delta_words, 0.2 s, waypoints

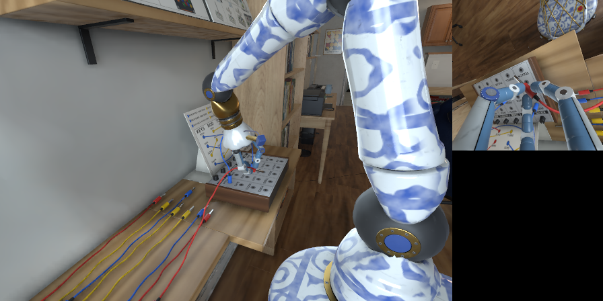R 60 297 575, 33 93 15, -93 35 -11, 13, tips 0 -14 145, 14 6 145, -13 7 146. Base. Camera 459, -2 39 92, 100 4 0

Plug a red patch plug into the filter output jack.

R right 16 away 32 tipnear 2 cw 10 tipleft 12 close 3t500500500i498500499m502500499 B500500500
